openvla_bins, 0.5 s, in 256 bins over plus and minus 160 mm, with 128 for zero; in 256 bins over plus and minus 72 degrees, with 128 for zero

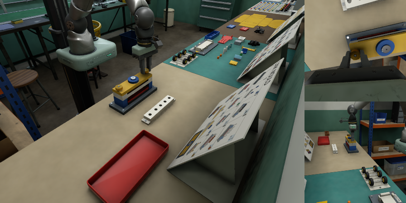R -30 -145 829, 0 78 63, -71 44 -55, 27. Camera 516, 0 -78 -63

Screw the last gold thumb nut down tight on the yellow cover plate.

128 128 128 128 208 192 0
